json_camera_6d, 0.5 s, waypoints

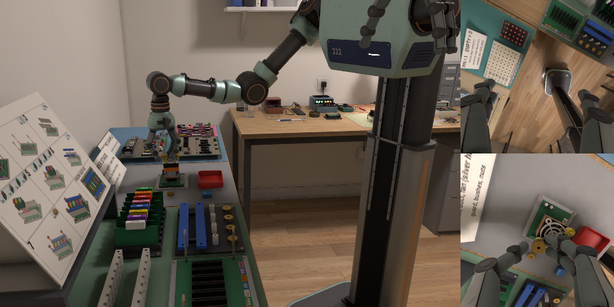R -221 3 1254, 1 94 33, 83 -19 53, 26, tips 0 -22 146, 12 21 147, -12 21 146. L 271 -178 600, 1 94 33, -48 -29 83, 126, tips 0 75 145, 12 -74 147, -12 -74 147. Base. Camera 526, 0 -94 -33
{"right": {"position": [-0.221, 0.003, 1.254], "rotation": [-0.564, -0.268, 0.781, 0.826, -0.189, 0.532], "gripper": 0.026, "thumb": [0.000, -0.022, 0.146], "index": [0.012, 0.021, 0.147], "middle": [-0.012, 0.021, 0.146]}, "left": {"position": [0.271, -0.178, 0.600], "rotation": [-0.878, 0.163, -0.449, -0.478, -0.288, 0.830], "gripper": 0.126, "thumb": [0.000, 0.075, 0.145], "index": [0.012, -0.074, 0.147], "middle": [-0.012, -0.074, 0.147]}, "base": [0.000, 0.000, 0.000]}

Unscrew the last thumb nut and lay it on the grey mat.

{"right": {"position": [-0.220, 0.003, 1.254], "rotation": [-0.536, -0.274, 0.798, 0.844, -0.182, 0.505], "gripper": 0.016, "thumb": [0.000, -0.016, 0.146], "index": [0.012, 0.015, 0.147], "middle": [-0.012, 0.017, 0.147]}, "left": {"position": [0.271, -0.178, 0.600], "rotation": [-0.878, 0.162, -0.450, -0.478, -0.288, 0.830], "gripper": 0.126, "thumb": [0.000, 0.075, 0.145], "index": [0.012, -0.074, 0.147], "middle": [-0.012, -0.074, 0.147]}, "base": [0.000, 0.000, 0.000]}
